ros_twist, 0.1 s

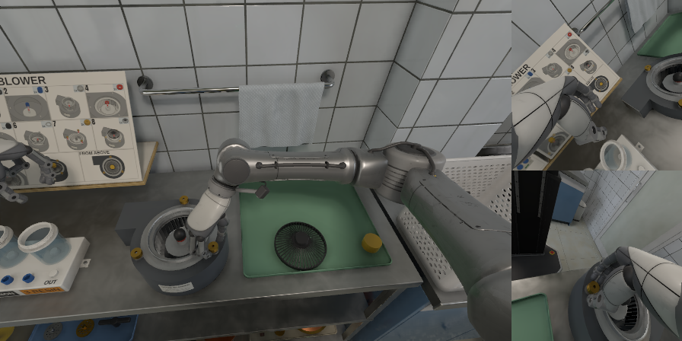R 454 71 120, 1 0 -100, -68 73 0, 30, tips 15 27 134, 26 74 135, 7 74 135, -11 44 69. L 530 438 278, 0 0 -100, -94 34 0, 40, tips 14 -22 134, 25 -79 135, 7 -79 135, -11 -43 71. Base. Camera 138 -5 663, 72 -7 -69, -9 -100 0

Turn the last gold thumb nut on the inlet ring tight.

right_twist: {linear: {x: -0.002, y: 0.002, z: -0.006}, angular: {x: 0.06, y: 0.07, z: 2.04}}
right_gripper: {position: 0.030}
right_thumb: {thumb_x: 0.000, thumb_y: 0.000, thumb_z: 0.000}
right_index: {index_x: 0.000, index_y: 0.000, index_z: 0.000}
right_middle: {middle_x: 0.000, middle_y: 0.000, middle_z: 0.000}
right_ring: {ring_x: 0.000, ring_y: 0.004, ring_z: 0.010}
left_twist: {linear: {x: 0.000, y: 0.000, z: 0.000}, angular: {x: 0.00, y: 0.00, z: 0.00}}
left_gripper: {position: 0.041}
left_thumb: {thumb_x: 0.000, thumb_y: 0.000, thumb_z: 0.000}
left_index: {index_x: 0.000, index_y: 0.000, index_z: 0.000}
left_middle: {middle_x: 0.000, middle_y: 0.000, middle_z: 0.000}
left_ring: {ring_x: 0.000, ring_y: 0.000, ring_z: 0.000}
cmd_vel: {linear: {x: 0.000, y: 0.000}, angular: {z: 0.00}}
